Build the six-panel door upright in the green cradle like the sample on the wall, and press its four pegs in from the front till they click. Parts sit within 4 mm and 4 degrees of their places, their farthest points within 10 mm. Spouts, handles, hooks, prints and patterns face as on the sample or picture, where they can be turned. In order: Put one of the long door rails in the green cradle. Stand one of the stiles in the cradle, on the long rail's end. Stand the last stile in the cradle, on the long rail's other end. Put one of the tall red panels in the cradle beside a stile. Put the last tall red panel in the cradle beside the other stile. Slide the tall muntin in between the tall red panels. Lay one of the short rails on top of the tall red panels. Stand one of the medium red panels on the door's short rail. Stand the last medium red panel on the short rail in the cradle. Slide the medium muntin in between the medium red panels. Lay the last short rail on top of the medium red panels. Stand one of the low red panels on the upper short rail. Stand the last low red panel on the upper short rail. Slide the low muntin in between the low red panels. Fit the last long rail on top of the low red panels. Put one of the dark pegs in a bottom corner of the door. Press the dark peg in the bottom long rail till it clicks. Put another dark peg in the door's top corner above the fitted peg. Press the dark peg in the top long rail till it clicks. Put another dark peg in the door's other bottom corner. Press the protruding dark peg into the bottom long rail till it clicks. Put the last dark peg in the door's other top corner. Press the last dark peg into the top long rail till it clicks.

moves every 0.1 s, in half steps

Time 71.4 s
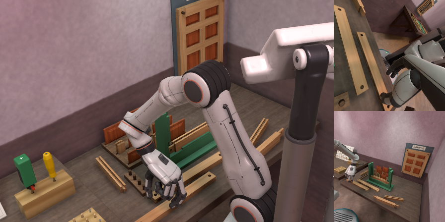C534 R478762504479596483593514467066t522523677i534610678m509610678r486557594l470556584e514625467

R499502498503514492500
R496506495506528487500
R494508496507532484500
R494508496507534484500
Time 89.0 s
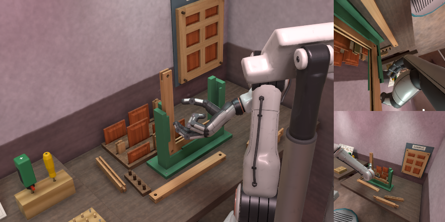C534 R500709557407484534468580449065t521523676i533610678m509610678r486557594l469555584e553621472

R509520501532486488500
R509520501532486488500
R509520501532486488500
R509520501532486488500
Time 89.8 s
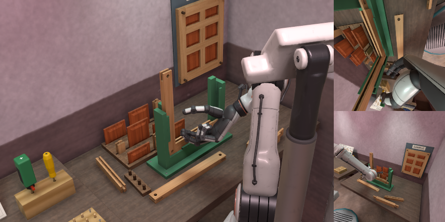C534 R504719556400491503491599489065t521523676i533610678m509610678r486557594l469555584e554623476

R507520502532484488500
R507518502530486488500
R509518501530484488500
R509518501529484486500
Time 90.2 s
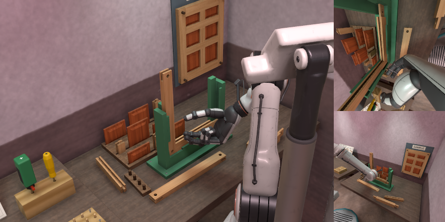C534 R506724556401501489499599512065t521523676i533610678m509610678r486557594l469555584e554624477

R507520502529484486500
R507520502532482488500
R507520502532482488500
R507518502530484488500
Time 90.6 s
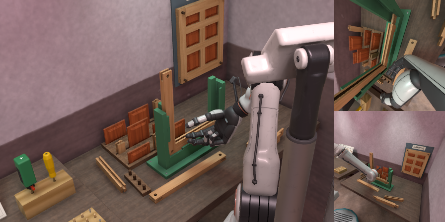C534 R508729556404514477505593535065t521523676i533610678m509610678r486557594l469555584e554624477

R506518500530482488500
R507518502529482486500
R507518502529482486500
R506518500529482486500
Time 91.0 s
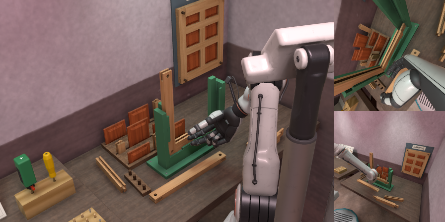C534 R510735556410529467506583556066t521523676i533610678m509610678r486557594l469555584e554624477

R506518500529482486500
R506518500532482488500
R506518500529480486500
R506518500527480487500
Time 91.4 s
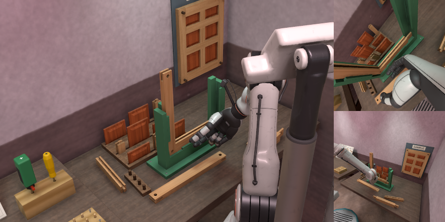C534 R511739556418543463504569572066t521523676i533610678m509610678r486557594l469555584e553623476

R504518500527480487500
R504518499529480486500
R504516500529482486500
R506518500528480485500
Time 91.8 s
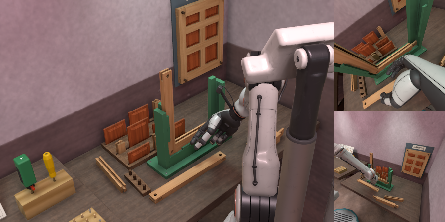C534 R513744557429559462498552585066t521523676i533610678m509610678r486557594l469555584e552623475

R506518498526480485500
R504518499526480485500
R502518499526478485500
R502518499526478485500
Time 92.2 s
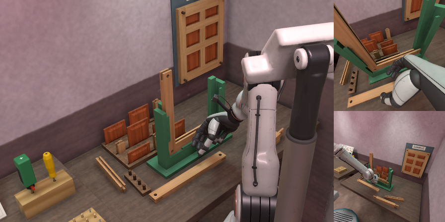C534 R515750557445576465486532594066t521523676i533610678m509610678r486557594l469555584e551622474

R504518499526478483500
R504518499526480483500
R502518499526478483500
R500518500525478482500
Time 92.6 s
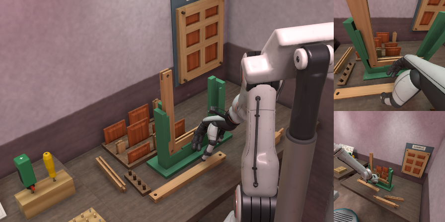C534 R517754558458586472474518595066t521523676i533610678m509610678r486557594l469555584e550621472

R500520500523478482500
R500520500523478482500
R499520498523476482500
R497520499522476480500
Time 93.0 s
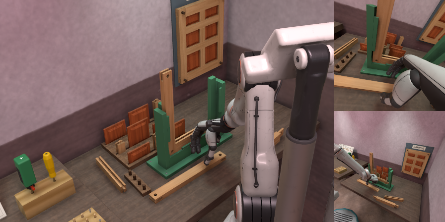C534 R518760558477596484457505590066t521523676i533610678m509610678r486557594l469555584e548621472

R496520501520476479500
R496518500519478482500
R499510498513486489500
R499502498
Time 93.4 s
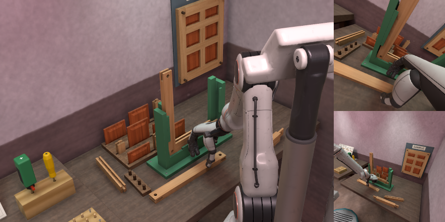C534 R518764559490599492446501584066t521523676i533610678m509610678r486557594l469555584e546621472

hold
hold
R498508501506492493500
R496516500511484485500
R496516500510486487500
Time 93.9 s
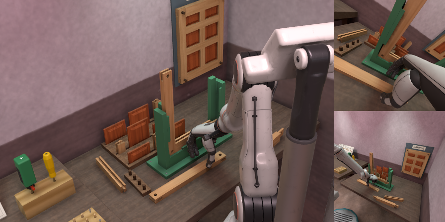C534 R518766559496600496441501581066t521523676i533610678m509610678r486557594l469555584e545621473

R497512499508492493500
R499508498
R499504498
hold
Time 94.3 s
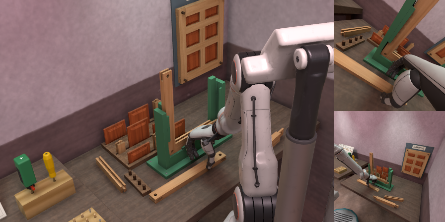C534 R517768559500600499438500578066t521523676i533610678m509610678r486557594l469555584e545622474

hold
hold
R502510499500498500500t500505500i500495500m500495500
R503522501
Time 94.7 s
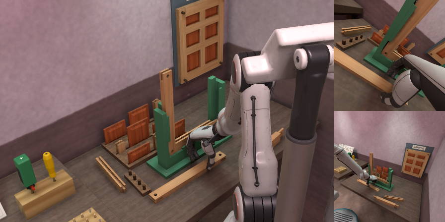C534 R518769560500600499438500578064t521524676i533609678m509609678r486557594l469555584e545622475

R503532501i500495500m500495500
R502536499t500503500i500495500m500495500
R501532497t500503500
R499520498502500499500t500503500
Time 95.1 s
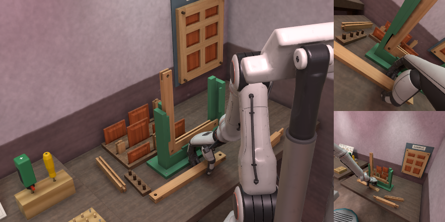C534 R518777560500600499437501578051t521529676i533601678m509601678r486557594l469555584e545626481

Rt500503500
Rt500505499i500496499m500498499r500500499l501500499
Rt501514498i500492499m500493499r500500496l501501497
Rt501520496i499489498m500490498l501501496
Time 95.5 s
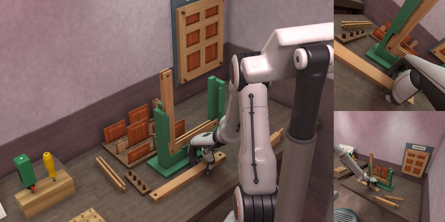C534 R518777560500600500437500578041t522535675i533597677m509598677r486557592l470556583e545626481

Rt501515497i499493499m500493498r500500496l501501496
Rt499492502i501506501m500506502r500500503l500500503
Rt501507499i500497500m500496500r499500503l500499503
Rt502522494i499489497m500489496r499501499l500500499
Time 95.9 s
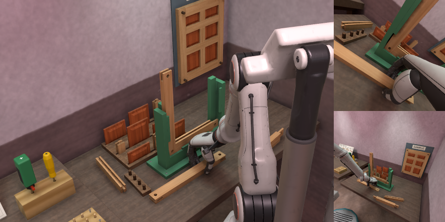C534 R518777560500600499437500578035t522539676i533596678m509596678r486557592l470556583e545626481

Rt504536488i498480495m499480493r500500496
Rm499483494r500500496l501501496
Rt503535488m499483494r500501496l501501497
Ri498483495r500501496l501501497
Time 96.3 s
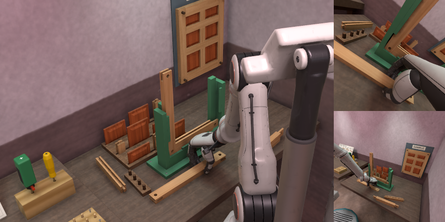C534 R518777560500600499437500578032t522541675i533594677m509594677r486558587l470557578e545626481

Rr500501496l500501497
Rr500501496l500501497
hold
R500492500r499501497l500501497
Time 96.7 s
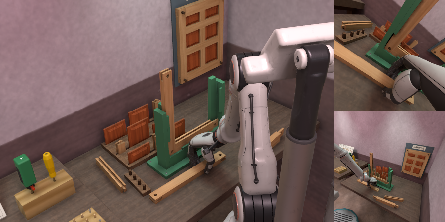C534 R518777560500600499437500578032t522541676i533594677m509594677r486558583l469558575e545626481

R501478497
R502462499498502505500r500502498l500501498
R504450499495506515500
R508442499492510523500
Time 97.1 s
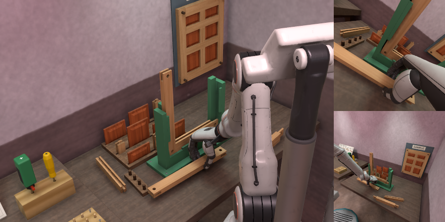C534 R518769559493600497440498580032t522541676i533594677m508594677r486560580l469560572e546623477

R511434496488514529500r499501499
R510432494483514533500
R512430493481514533500
R515430494480514531500
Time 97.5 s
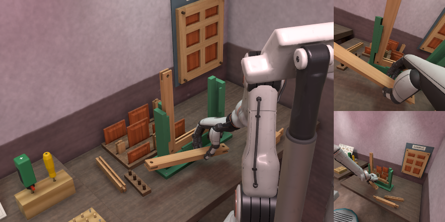C534 R519754558469594488450494586032t522541676i533594677m508594677r485561580l469560572e550621471

R514428492477514530500
R512430493477512528500
R512428493475512529500
R514428492473512530500
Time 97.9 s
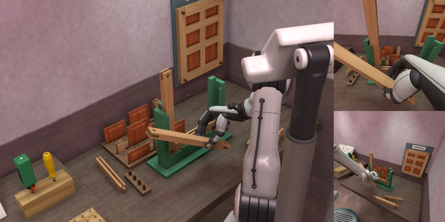C534 R521740556451584479458498591032t522541676i533594677m508594677r485561580l469560572e553619467

R514430492474512527500
R514430492472512528500
R512432493472510526500
R514434492472510526500
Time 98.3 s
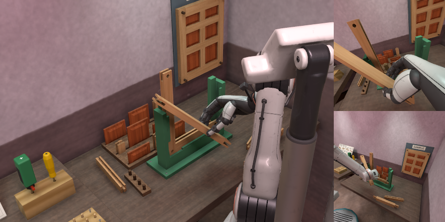C534 R523722554431565468467511594032t521541676i533594677m508594677r485561580l469560572e555619465

R514434492472510526500
R512436493472510526500
R512438493471510524500
R512438493469510525500
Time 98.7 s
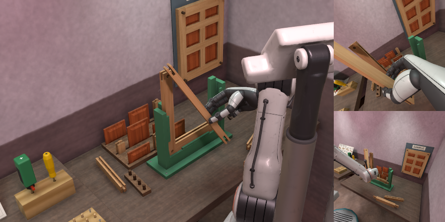C534 R525708552418544463472525593032t521541676i533594677m508594677r485561580l469560572e557619464

R511440496468510523500
R509444496469510521500
R509448496469510521500
R508450499469510519500
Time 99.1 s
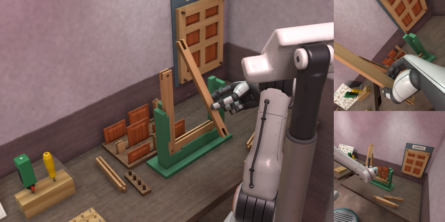C534 R527695551410522463475543587032t521541676i533594677m508594677r485561580l469560572e558618463

R507456502468510517500
R506458504467512515500
R506462504466512513500
R506460504466510513500
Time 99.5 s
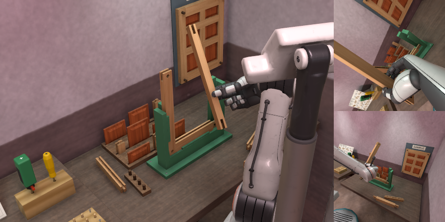C534 R529685553405503469477561576032t522541676i533594677m508594677r485561580l469560572e558618462

R504462505466510513500
R504464505466510511500
R502466506468510511500
R503466507468512511500
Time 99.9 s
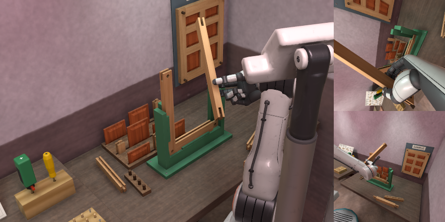C534 R530676555403488478477577559032t522541676i533594677m508594677r485561580l469560572e558618461

R503468507468512511500
R503468507468510511500
R503470507468510511500
R503468507466512511500
